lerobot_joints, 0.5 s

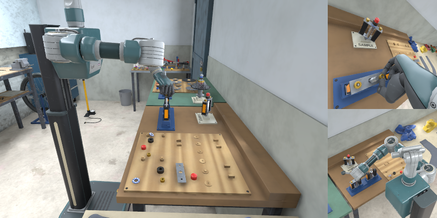R joints 87 -1 -102 100 62 -107 140, 448 116 104, 0 0 -100, 77 -64 0, 1, tips 16 35 106, 19 58 107, 6 43 67, -10 40 60, -21 40 54. Torso joints 734. Base. Camera 499 -869 440, -6 92 -38, 100 7 1
{"j1.pos": 87.2, "j2.pos": -0.9, "j3.pos": -102.1, "j4.pos": 99.9, "j5.pos": 61.7, "j6.pos": -107.5, "j7.pos": 140.0, "grip.pos": 1, "thumb_x.pos": 16.2, "thumb_y.pos": 35.1, "thumb_z.pos": 105.7, "index_x.pos": 18.6, "index_y.pos": 58.1, "index_z.pos": 107.4, "middle_x.pos": 6.3, "middle_y.pos": 43.3, "middle_z.pos": 67.2, "ring_x.pos": -9.7, "ring_y.pos": 40.2, "ring_z.pos": 59.7, "little_x.pos": -20.9, "little_y.pos": 39.8, "little_z.pos": 54.4, "t1.pos": 734.4, "forward.pos": 0.0, "left.pos": 0.0, "turn_left.pos": 0.0}

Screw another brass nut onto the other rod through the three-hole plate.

{"j1.pos": 86.5, "j2.pos": -1.9, "j3.pos": -101.1, "j4.pos": 98.0, "j5.pos": 63.2, "j6.pos": -109.7, "j7.pos": 142.3, "grip.pos": 0, "thumb_x.pos": 18.3, "thumb_y.pos": 42.1, "thumb_z.pos": 102.2, "index_x.pos": 20.1, "index_y.pos": 51.6, "index_z.pos": 103.9, "middle_x.pos": 6.3, "middle_y.pos": 43.8, "middle_z.pos": 64.2, "ring_x.pos": -9.7, "ring_y.pos": 41.4, "ring_z.pos": 57.0, "little_x.pos": -20.9, "little_y.pos": 40.4, "little_z.pos": 52.1, "t1.pos": 732.6, "forward.pos": -0.1, "left.pos": 0.0, "turn_left.pos": 0.0}
